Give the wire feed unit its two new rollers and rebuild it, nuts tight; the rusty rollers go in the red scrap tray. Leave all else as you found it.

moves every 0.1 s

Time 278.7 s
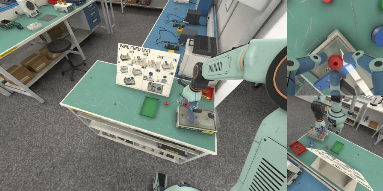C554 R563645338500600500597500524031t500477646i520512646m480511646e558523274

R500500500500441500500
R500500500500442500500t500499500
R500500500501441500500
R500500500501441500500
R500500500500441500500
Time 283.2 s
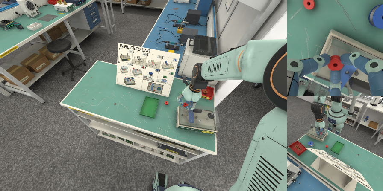C554 R563646338500600500593500464019t500483646i515509646m486509646e558524275

R500500500500556500500
R500500500500550500500t500508496i488493494m511492494
R500500500500533500500t500503498i496498498m504497498
R500499500500512500500t500499500i501501500m499501500
R500498501500480500500t500497500i502502500m497502500
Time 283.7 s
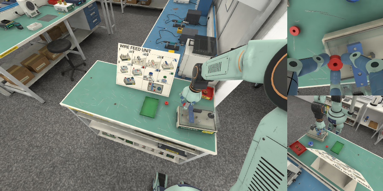C554 R563646338500600500560500420022t500481646i517510647m484510646e558524274

R500498501501454500500t500496500i504503500m496503500
R500498500501444500500
R500499500500441500500
R500500500500441500500t500498500i502500500m498501500
R500500500500442500500
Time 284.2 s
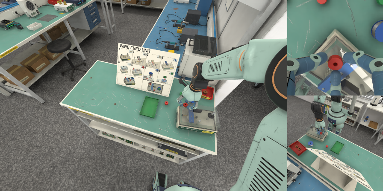C554 R563645338500600500599500514031t500477646i520512647m481512646e558523274

R500500500501441500500m498500500
R500500500501441500500
R500500500500442499500
R500500500500441499500
R500500500500441500500
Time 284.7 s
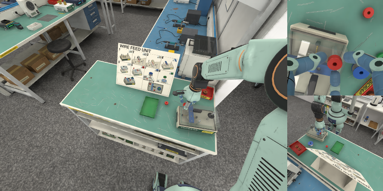C554 R563645338500600500531500595032t500476646i521512647m479512646e558523274

R500500500500441500500
R500500500501442500500
R500500500501442500500
R500500500500441500500
R500500500500441499500
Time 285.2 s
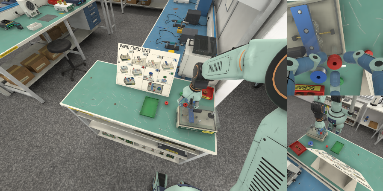C554 R563645338499600500436500577032t500476646i521512647m479512646e558523274

R500500500501442499500
R500500500501441500500
R500500500500441500500
R500500500500442499500
R500501500501440499500
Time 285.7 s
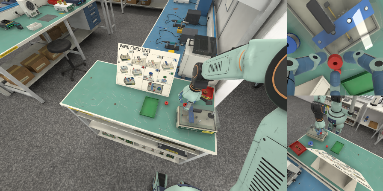C554 R563645338500600500406500466032t500476646i521512647m479512646e558523274

R500502500501441500500t500504500i496498500m503498500
R500502500500441500500
R500501500500446499500i496498500m503498500
R500501500500466500500t500504500i496497500m504498500
R500500500500488500500i496497500
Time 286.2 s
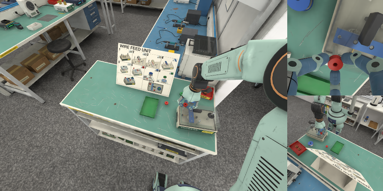C554 R563646338500600500465500406023t500481646i517510647m483510646e558524274

R500500500t500501501i500499500m504498501
Rt500498500m501499500
R500500500500505500500t500505498i493495496m505497497
R500501500500525500500t500510496i486492493m510494494
R500501500500547500500t500510496m511494494
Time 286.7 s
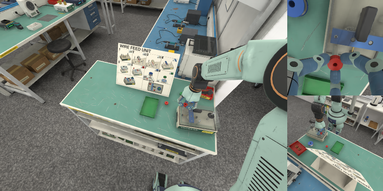C554 R563646338500600500442500419020t500482646i516509646m485509646e558524274

R500500500500557500500t500509496i486493493m511493494
R500500500500559501500t500510495i485492492m512492493
R500500500500559501500t500511494i484492491m514491492
R500500500499559500500t500512494i483491491
R500500500499559500500
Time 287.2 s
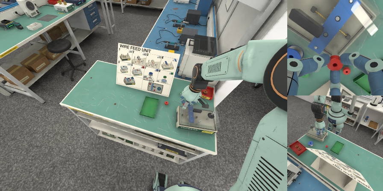C554 R563646338500600500401500516019t500482646i515509646m485509646e558524274

R500500500500560501500
R500500500500559501500
R499500500499559500500
R499500500499559500500
R500499500500559500500
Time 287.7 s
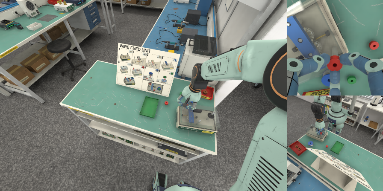C554 R563646338500600500472500596019t500482646i515508646m485508646e558524274

R500499500500559501500
R500500500500558501500
R499500500499559500500
R499500500499559500500
R499500500500559500500
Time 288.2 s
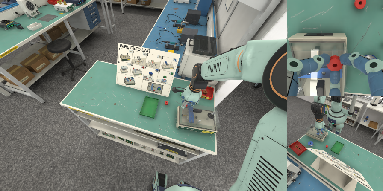C554 R563646338500600500573500568019t500482646i515509646m485509646e558524275

R500499500500559500500
R500500500500559501500
R499500500500560501500
R499499500500558500500
R499500500500558500500
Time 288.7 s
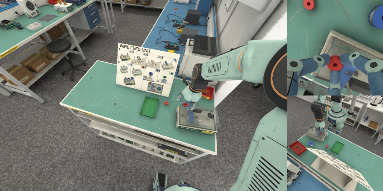C554 R563646338500600500593500463019t500483646i515509646m485509646e558524274

R499500500500556500500
R500500500499550500500t500509496i487494493m511493494
R500499500500533501500t500503499i495498498m504497498
R499499500500511500500t500499500i501501500m499501500
R499498500500480500500t500497500i503501500m497502500
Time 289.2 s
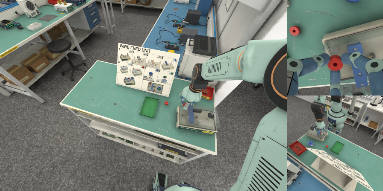C554 R562646338500600500560500420022t500481646i517510647m484510646e558524274

R500498500500454500500t500496500i504502500m496502500
R500498500501444500500t500496500
R500499500501441500500t500498500i503501500
R500500500500440500500t500498500m498501500
R500500500500441499500
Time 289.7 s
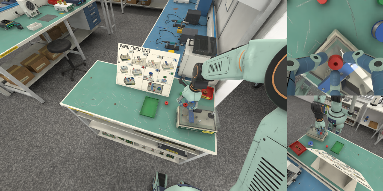C554 R562645338500600500599500514030t500477646i521512647m480512646e558523274

R500500500501442499500
R500500500500442500500
R501500500500441500500
R500500500500441500500
R500500500500441500500t500499501m499500501
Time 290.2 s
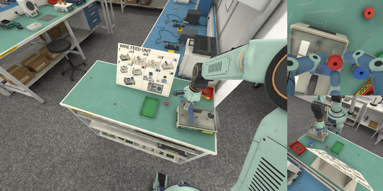C554 R562645338500600500531500595032t500476646i521512647m480512646e558523274

R500500500501442500500
R500500500501441500500
R500500500500442499500
R500500500500441499500
R500500500500441500500
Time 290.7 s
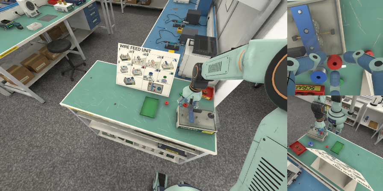C554 R563645338500600500428500569033t500475647i521512647m478512647e558523274

R500500500500442500500
R500500500501442500500
R500500500501441500500
R500500500501440499500
R500501500500441499500
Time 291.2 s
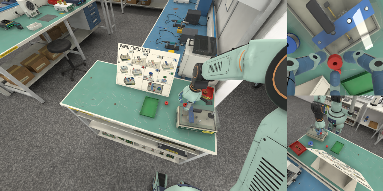C554 R563645338500600500406500465033t500475647i521512647m478512647e558523274

R500502500500441500500t500506500i495497500m505497500
R500502500501442500500
R500501500501445500500t500506500i495497500m505497500
R500501500500466500500t500506500i495497500m506497500
R500501500500489500500t500501499i499499499m506497499
